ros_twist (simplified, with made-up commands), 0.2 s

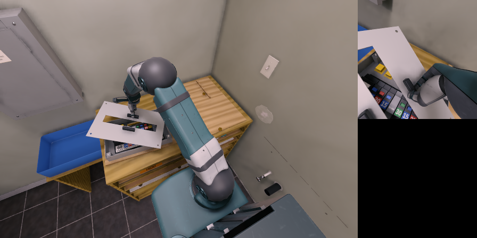R 614 173 172, -33 22 -92, 91 -18 -37, 2, tips 20 34 124, 16 58 125, 7 45 62. Base. Head -24 54. Camera 7 143 870, 54 -24 -81, -41 -91 0

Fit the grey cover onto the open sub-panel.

twist: {linear: {x: 0.003, y: 0.004, z: -0.010}, angular: {x: -0.01, y: 0.01, z: 0.08}}
gripper: {position: 0.000}
thumb: {thumb_x: 0.000, thumb_y: 0.000, thumb_z: 0.000}
index: {index_x: 0.000, index_y: 0.000, index_z: 0.000}
middle: {middle_x: 0.000, middle_y: 0.000, middle_z: 0.000}
cmd_vel: {linear: {x: 0.000, y: 0.000}, angular: {z: 0.00}}
head: {pan: 0.00, tilt: 0.00}
